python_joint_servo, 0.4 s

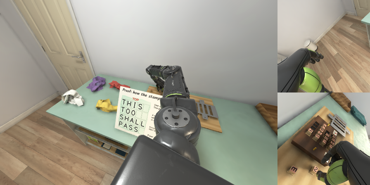R joints 76 79 -105 43 82 -95 135, 219 -750 77, 0 0 -100, -99 -17 0, 10, tips 15 29 124, 15 64 125, 6 43 74, -10 40 66, -21 39 60. L joints 90 52 -56 100 69 -97 40, 525 267 374, 0 0 -100, -100 0 0, 96, tips 15 12 123, 21 -106 124, 4 -106 125, -13 -107 122, -28 -104 102. Torso joints 457. Base. Head -60 40. Camera 65 -76 615, 38 -66 -65, -87 -50 0
right.servo_j([1.334, 1.381, -1.828, 0.754, 1.438, -1.656, 2.357])
right.gripper.move(0.010)
right.move_thumb(0.015, 0.029, 0.124)
right.move_index(0.015, 0.064, 0.125)
right.move_middle(0.006, 0.043, 0.074)
right.move_ring(-0.010, 0.040, 0.066)
right.move_little(-0.021, 0.039, 0.060)
left.servo_j([1.572, 0.908, -0.977, 1.751, 1.208, -1.690, 0.705])
left.gripper.move(0.096)
left.move_thumb(0.015, 0.012, 0.123)
left.move_index(0.021, -0.106, 0.124)
left.move_middle(0.004, -0.106, 0.125)
left.move_ring(-0.013, -0.107, 0.122)
left.move_little(-0.028, -0.104, 0.102)
torso.move(0.457)
base.move(0.000, 0.000, 0.000)
head.move(-1.052, 0.701)

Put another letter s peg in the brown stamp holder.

right.servo_j([1.298, 1.361, -1.831, 0.724, 1.468, -1.634, 2.357])
right.move_middle(0.006, 0.044, 0.074)
head.move(-1.050, 0.700)
